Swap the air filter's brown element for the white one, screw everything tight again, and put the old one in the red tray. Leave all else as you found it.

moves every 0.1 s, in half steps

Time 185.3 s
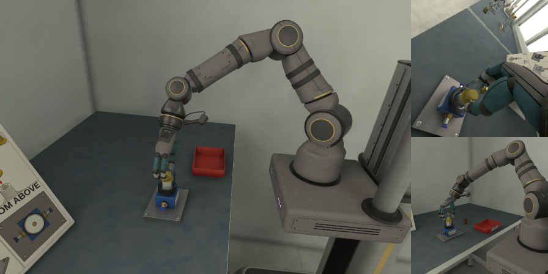C528 R481605394501600500459501409038t512512604i518563605m503563605e555525439

R498500503500634500500
R500500504501620503500
R500500504501606503500t504527493i499484496
R500500504501594503500
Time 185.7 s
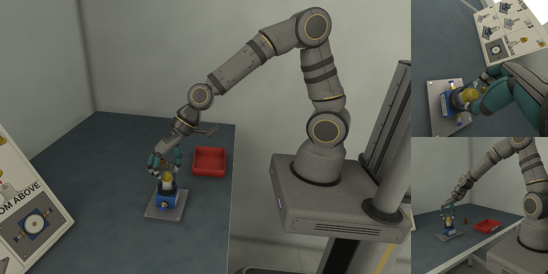C528 R481606394501600500412501453038t512513604i518564605m503563605e565516426

R501500503499586502500
R500498500500578500500e524492424
R500498500500576500500
R500500500500584500500
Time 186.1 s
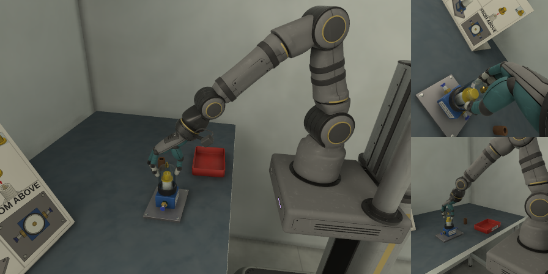C528 R481606394501600499400501494038t512514604i518565605m503564605e570514414

R499498502502594501500
R498498503504608500500i499481496
R496498502506622501500
R496498502506632501500
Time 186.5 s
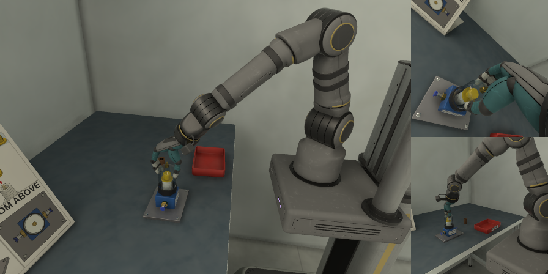C528 R481606394501600498413502550038t513514604i518565605m503564605e569515404

R498498503506638501500
R499498502504642500500
R499498502503642499500
R500498500503644499500
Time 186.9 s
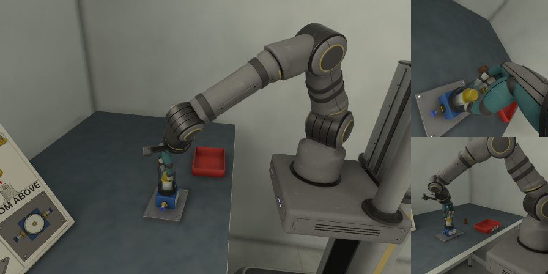C528 R481606395500600499463501593038t512512604i518563605m503563605e561523393

R502498501501642498500
R502498501502634497500t502517497i499490498m501495499
R500498500502614497500t501503500i500498500m500499500
R500498500502586497500t501499500i500501500m500501500
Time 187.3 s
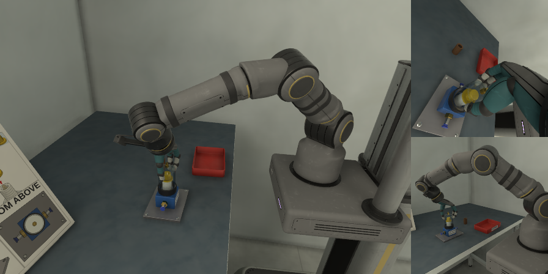C528 R481606395499600500540501592040t511511604i518564606m503563605e548536388

R501500498501552498500t501499500i500502500m500501500
Rt501499500i500502500m500502500
Rt501498500i500502500m500502500
Rt501494500i500507500m500507500
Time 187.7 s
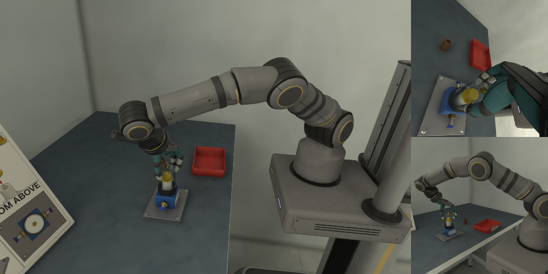C528 R481606394500600500555500584044t512509604i518567606m503566606e544541388

Rt501495500i500507500m500507500
Rt500497500i500505500
Rm501502500
R499498502500490500500t500501500
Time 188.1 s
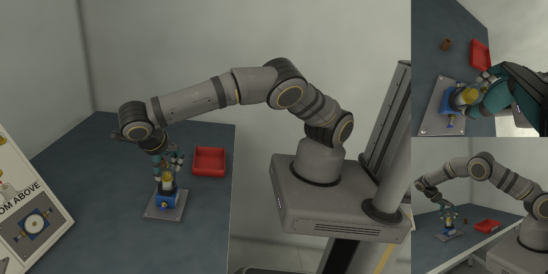C528 R481606394500600500554500584054t512505604i518573606m503572606e544541388

R499498502500476500500
R498498503500444500500
R501498503500410500500
R501498503500382500500
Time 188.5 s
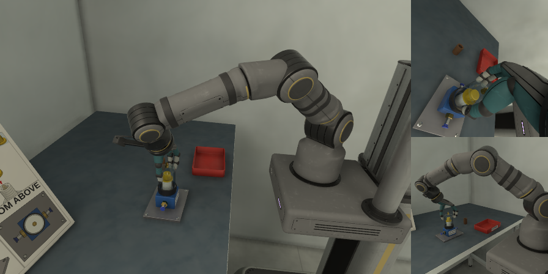C528 R481606395500600500526500596053t513506604i518573606m504572606e548537387

R500498500500366500500
R500498500500358500500
R501500498500356500500
R501500498500356500500
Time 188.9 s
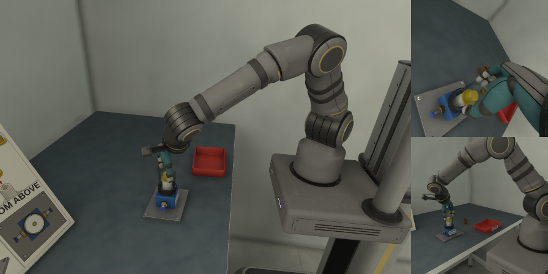C528 R481606395500600500454500589053t513506604i518573606m504572606e561524392

R504500498500356500500
R504500498500360500500
R504500498498366499500
R503498499498376499500
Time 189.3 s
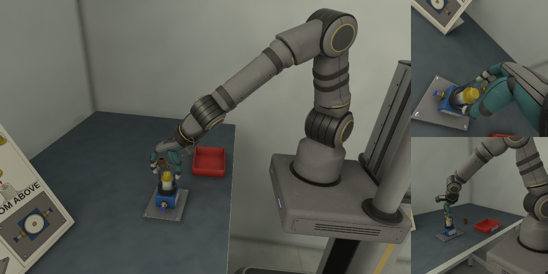C528 R482606394502600500406502533053t513506604i518573606m504572606e569516403

R499498502499394502500
R498496503498410503500
R495496504498422503500
R497496505498424503500
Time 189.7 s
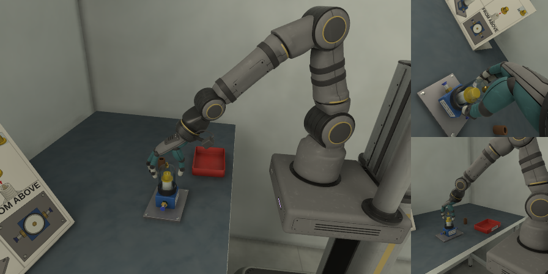C528 R482606394502600501401502483053t513506604i518573606m504572606e569514413

R495496504499420502500
R496494502497416501500e472516583
R496492500495408502500
R497492498493392501500
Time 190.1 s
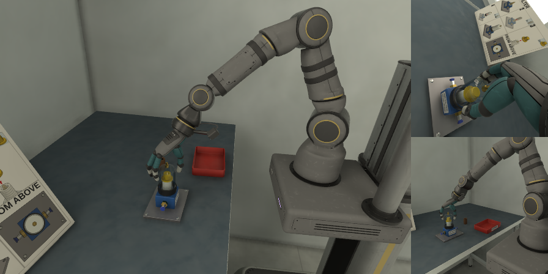C528 R482606394501600502419502441053t513506604i518573606m504572606e565516425

R497492498493376501500
R496492500493364501500
R496494502496360500500
R500498504496358500500
